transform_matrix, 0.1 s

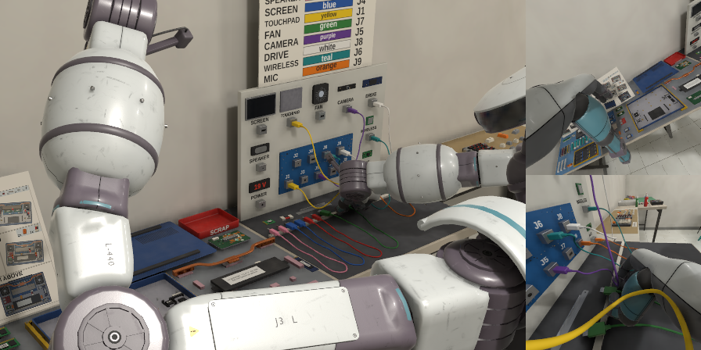R 938 -438 6, 58 -4 -82, -7 -100 0, 3, tips 24 41 132, 28 72 135, 9 55 79. L 609 461 482, 0 0 -100, -100 0 0, 119, tips 21 14 152, 30 -130 154, 6 -130 154. Base. Camera -397 959 887, 72 -58 -38, -63 -78 1
right matrix: 0.815 -0.068 0.576 0.938 -0.054 -0.998 -0.042 -0.438 0.577 0.003 -0.817 0.006; gripper: 0.003; thumb: 0.024 0.041 0.132; index: 0.028 0.072 0.135; middle: 0.009 0.055 0.079
left matrix: 0.000 -1.000 0.000 0.609 -1.000 0.000 0.000 0.461 0.000 0.000 -1.000 0.482; gripper: 0.119; thumb: 0.021 0.014 0.152; index: 0.030 -0.130 0.154; middle: 0.006 -0.130 0.154
base: 0.000 0.000 0.000

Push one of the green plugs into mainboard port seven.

right matrix: 0.815 -0.068 0.575 0.931 -0.054 -0.998 -0.042 -0.437 0.577 0.003 -0.817 0.010; gripper: 0.000; thumb: 0.025 0.052 0.127; index: 0.030 0.060 0.129
